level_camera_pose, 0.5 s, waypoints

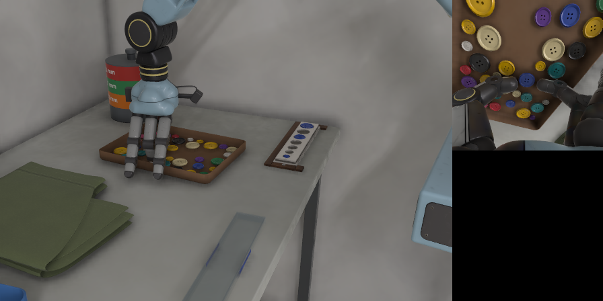R -152 467 1009, 0 100 1, -12 1 -99, 31, tips 0 -29 158, 30 124 157, 0 26 160, -30 122 159. Base. Camera 479, 0 42 91, 100 0 0
R462617502500600501488501401031t500500500i500500500m500500500r500500500 B500500500

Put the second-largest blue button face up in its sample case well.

R462618502500600501488501401032r500503497
